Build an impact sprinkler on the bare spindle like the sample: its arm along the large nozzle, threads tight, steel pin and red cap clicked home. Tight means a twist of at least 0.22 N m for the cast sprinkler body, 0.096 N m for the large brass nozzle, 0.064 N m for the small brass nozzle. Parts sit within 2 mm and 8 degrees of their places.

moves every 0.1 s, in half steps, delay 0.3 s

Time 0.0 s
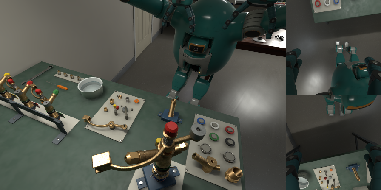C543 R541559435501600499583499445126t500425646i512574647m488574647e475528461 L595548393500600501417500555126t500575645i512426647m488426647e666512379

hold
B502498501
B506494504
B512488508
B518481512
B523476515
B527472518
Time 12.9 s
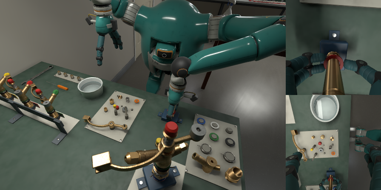C543 R464572389500600500538500593126t500425646i512574647m488574647e418514449 L531625355500600500462500408033t500527630i512478631m488477631e599537354

L593510474500466500500e585498525
L602512472500462500500e589500532
L603512470500462500500e589504538
L603512470500462500500e585508542
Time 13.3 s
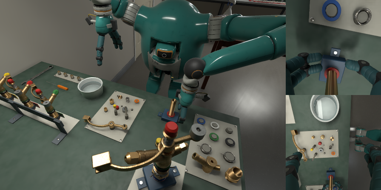C543 R464572389500600500538500593126t500425646i512574647m488574647e418514449 L543625352500600500477500403041t500530630i512472631m488472631e609536356

L598510473500462500500e575508544
L582508477501468499500e557506537
R500500500 L562506483501476499500
L534502489499486499500
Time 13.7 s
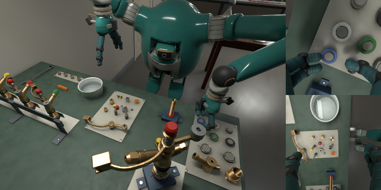C543 R464572389500600500538500593126t500425646i512574647m488574647e418514449 L566628345499600500506500400041t500530630i512471631m488472631e629537364

L511502497499494499500
L500500500
hold
L500502500
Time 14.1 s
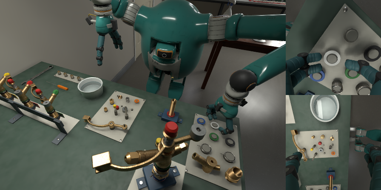C543 R464572389500600500538500593126t500425646i512574647m488574647e418514449 L577629342500600500522500402041t500530630i512471631m488472631e638538371

L500514500
L500526500
L500524500
L500516500
hold
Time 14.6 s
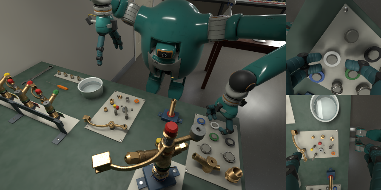C543 R464572389500600500538500593126t500425646i512574647m488574647e418514449 L577630342500600500522500402041t500530630i512471631m488472631e638538370

hold
L500500500
hold
Lt500494500i500504500m500504500
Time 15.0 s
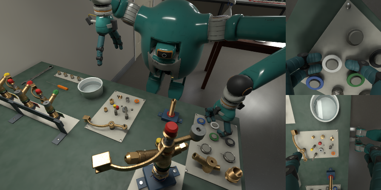C543 R464572389500600500538500593126t500425646i512574647m488574647e418514449 L577633343500600500522500402041t500530630i512471631m488472631e637540369

Lt500488500i500512500m500512500
Lt500497499i500501500m500501500
Lt500497498i500502499m500501499
Lt500497497i500501498m500501498
hold
Lt500496499i500503499m500504499
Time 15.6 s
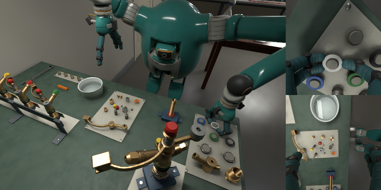C543 R464572389500600500538500593126t500425646i512574647m488574647e418514449 L577633343500600500522500402031t500524629i512476631m488476631e637540369

Li500503499
hold
Lt500496499i500504499
Lm500504499
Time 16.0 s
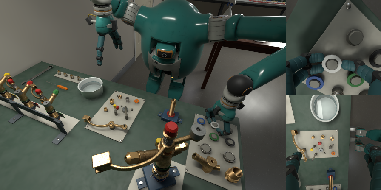C543 R464572389500600500538500593126t500425646i512574647m488574647e418514449 L577633343500600500522500402029t500522628i512476630m488477630e637540369

L500496500
L500492500
L500482500
L496472501500502500500
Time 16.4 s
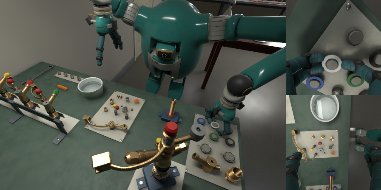C543 R464572389500600500538500593126t500425646i512574647m488574647e418514449 L577633343500600500522500402028t500522629i512477630m488477630e637540369

L479464507500508500500
L458458511500514500500
L439450516500522500500
L428448518501528499500e453472476
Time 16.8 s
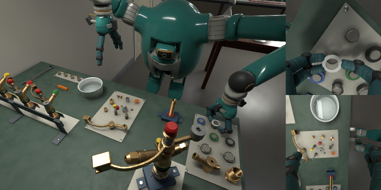C543 R464572389500600500538500593126t500425646i512574647m488574647e418514449 L576629343500600500520500402028t500522629i512477630m488477630e638539370

L421446520500532500500
L417448521500532500500
L415452523501530501500
L415458523501530501500
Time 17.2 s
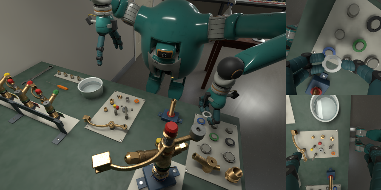C543 R464572389500600500538500593126t500425646i512574647m488574647e418514449 L562618346500600500503500400028t500522629i512477630m488477630e631535367

L418466523500532500500e428480479
L422476521500530500500e429480483
L434490518500526500500
L446502514500520500500
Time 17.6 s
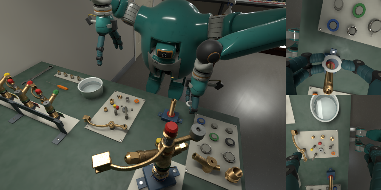C543 R464572389500600500538500593126t500425646i512574647m488574647e418514449 L544608351500600500479500402028t500522629i512477630m488477630e618530361

L469504509501512501500
hold
hold
hold
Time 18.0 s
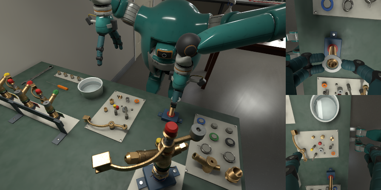C543 R464572389500600500538500593126t500425646i512574647m488574647e418514449 L531606355501600500462500407028t500522629i512477630m488477630e604527358

hold
hold
L500504500
L497508500
L497512500
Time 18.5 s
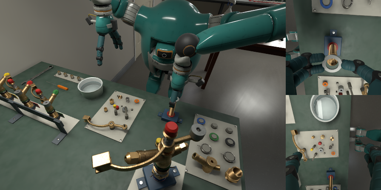C543 R464572389500600500538500593126t500425646i512574647m488574647e418514449 L530606355500600500461500408028t500522629i512477630m488477630e603528357

L500516500
L500530500
L500544500
L500558500
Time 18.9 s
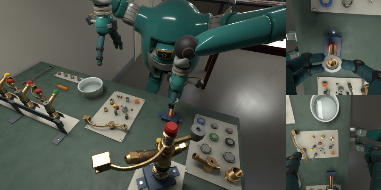C543 R464572389500600500538500593126t500425646i512574647m488574647e418514449 L530608355500600500462500408028t500522629i512477630m488477630e602528357

L500566500
L500558500
L500542500e489512494
L500522500e492502497
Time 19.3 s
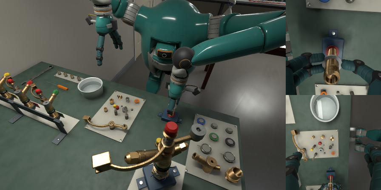C543 R464572389500600500538500593126t500425646i512574647m488574647e418514449 L530619355500600501461500408028t500522629i512477630m488477630e601533355

Le499500499
L500500500
hold
Lt500497499i500502500m500503500
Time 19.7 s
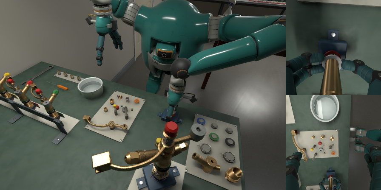C543 R464572389500600500538500593126t500425646i512574647m488574647e418514449 L530626355500600501462500408028t500522629i512477630m488477630e598536354

Lt500499500i500501500m500501500
L500498500t500501500i500499500m500499500
Lt500502500i500498500m500498500
L500498500t500503500i500497500m500497500
